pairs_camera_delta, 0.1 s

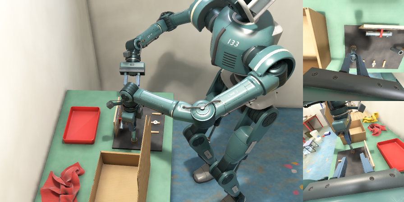R -90 -53 1761, -4 96 -28, -100 -3 6, 40. L -79 107 1685, 2 68 73, 28 -71 65, 18. Base. Camera 1413, -2 -69 -73

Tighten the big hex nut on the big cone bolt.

R: position x=+7 y=+51 z=-11 rotation rx=-3.5 ry=+1.5 rz=+2.0 | L: position x=+0 y=+2 z=+3 rotation rx=+0.8 ry=+18.4 rz=+19.7 grip=-18 | base forward=+0 left=+0 turn_left=+0.0
